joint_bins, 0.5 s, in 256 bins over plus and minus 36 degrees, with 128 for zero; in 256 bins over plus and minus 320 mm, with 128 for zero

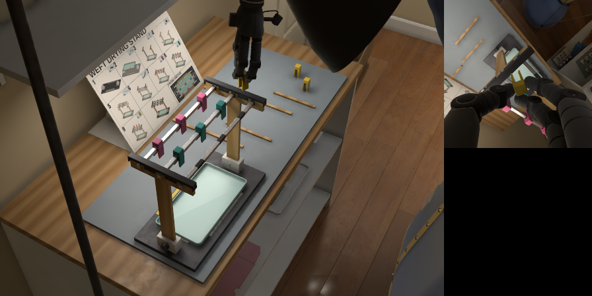R joints 141 42 -117 108 -71 44 33, 684 -185 405, 1 26 -96, -59 78 21, 4, tips 0 -15 176, 15 18 178, -15 5 176. Torso joints 628. Base. Camera 248 908 1318, 29 -64 -71, -91 -41 0

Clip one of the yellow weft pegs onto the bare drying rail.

120 111 130 130 140 138 91 0 128 128 128 128 128 128 128 128 128 128 128 128 128
